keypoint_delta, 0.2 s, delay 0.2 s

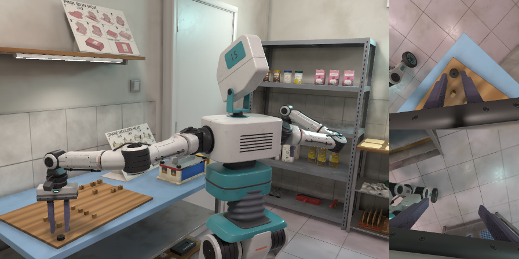R 508 463 1697, 0 100 0, 88 0 48, 128. L -468 578 1040, 0 100 0, -97 0 -23, 36. Base. Camera 635, 1 19 98, 100 -3 0

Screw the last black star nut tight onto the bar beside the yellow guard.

R500500500 L500514500500499499500499499 B500500500
